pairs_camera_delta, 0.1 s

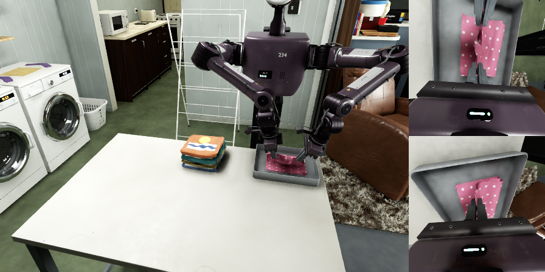R 300 83 1133, 30 73 62, 22 -68 70, 3. L 401 93 1107, -27 64 72, 22 -68 70, 4. Base. Camera 1513, -1 -86 -51

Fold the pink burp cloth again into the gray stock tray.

R: position x=-3 y=+13 z=-2 rotation rx=+0.7 ry=+0.0 rz=+0.0 grip=+1 | L: position x=-2 y=+14 z=-2 rotation rx=+0.7 ry=+0.1 rz=-0.2 grip=+1
